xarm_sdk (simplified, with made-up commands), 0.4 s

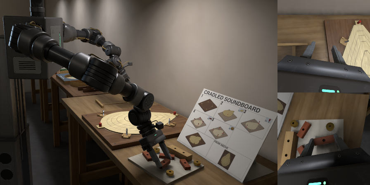R 632 -395 45, 47 -39 -79, -64 -77 -1, 65. L 532 401 154, 60 8 -80, 13 -99 0, 56. Base. Camera 449 -1391 593, 7 96 -26, 100 -6 4
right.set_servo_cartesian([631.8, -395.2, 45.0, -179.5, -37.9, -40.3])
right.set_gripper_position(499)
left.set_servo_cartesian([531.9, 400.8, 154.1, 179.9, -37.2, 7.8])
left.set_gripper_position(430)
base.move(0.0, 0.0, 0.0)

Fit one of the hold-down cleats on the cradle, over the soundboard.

right.set_servo_cartesian([609.8, -357.2, 101.5, -180.0, -37.7, -36.3])
right.set_gripper_position(423)
left.set_servo_cartesian([531.5, 400.8, 154.3, 179.9, -37.3, 7.8])
base.move(0.1, 0.0, 0.0)
